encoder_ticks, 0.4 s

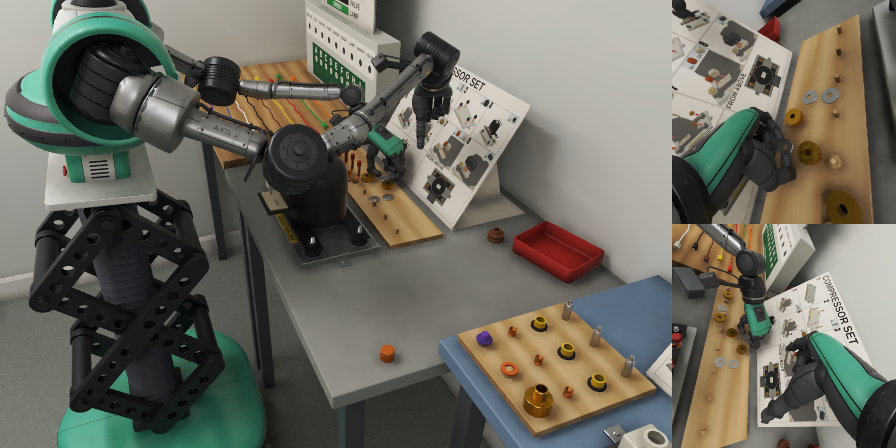R joints 64 27 -34 71 70 -84 -36, 615 -151 998, 0 0 -100, 49 87 0, 71, tips 15 -12 123, 15 104 124, 6 44 75, -10 40 66, -21 39 60. L joints 55 9 -47 56 56 -57 -29, 611 1 807, 1 0 -100, -57 82 0, 11, tips 17 -29 106, 17 -66 107, 7 -44 72, -10 -40 64, -21 -39 57. Torso joints 277. Base. Camera 53 -1113 1485, 30 78 -55, 93 -36 -1
2782,2351,1659,2852,2841,1092,1634,71,15,-12,123,15,104,124,6,44,75,-10,40,66,-21,39,60,2670,2156,1508,2688,2687,1402,1714,11,17,-29,106,17,-66,107,7,-44,72,-10,-40,64,-21,-39,57,277,0,0,2048

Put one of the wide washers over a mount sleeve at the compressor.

2783,2351,1659,2850,2841,1092,1634,72,15,-13,123,15,106,124,6,44,74,-10,40,66,-20,39,60,2669,2156,1507,2685,2687,1401,1712,0,17,-31,106,18,-62,106,7,-44,66,-10,-40,59,-21,-39,54,277,0,0,2048
